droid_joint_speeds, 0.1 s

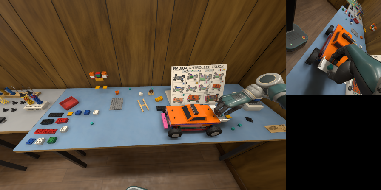R joints 78 57 -71 59 118 -101 -97, 541 -353 958, -1 3 -100, -24 97 3, 26, tips 15 27 124, 24 68 126, 7 68 125, -9 39 63, -21 39 58. Torso joints 667. Base. Camera 135 12 1395, 72 16 -67, 21 -98 0

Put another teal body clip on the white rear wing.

[0.00, 0.00, 0.00, 0.00, 0.00, 0.00, 0.00, 0.72, 0.000, 0.000, 0.000, 0.000, 0.000, 0.000, 0.000, 0.000, 0.000, 0.000, -0.002, 0.016, 0.002, -0.005, 0.014, 0.000, 0.000, 0.000, 0.00]
